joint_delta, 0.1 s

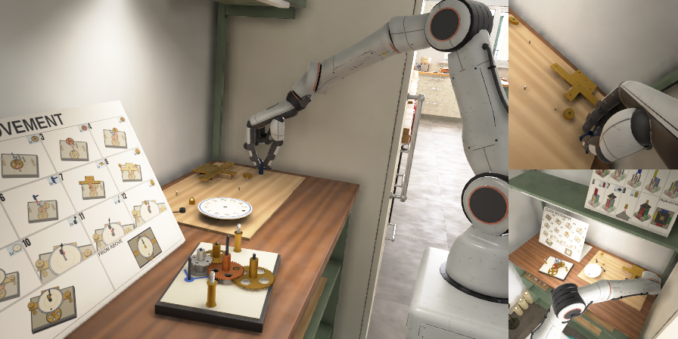R joints 28 20 96 26 47 -78, 683 -196 49, 1 -1 -100, 98 22 1, 3, tips 22 53 177, 34 79 178, 9 77 178, -14 57 89, -30 57 80. Torso joints 392. Camera 183 930 390, 40 -87 -29, -90 -44 7

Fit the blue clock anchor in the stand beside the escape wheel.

R500497500497503503497t500505499i499498499m500497499r499501499l501500499
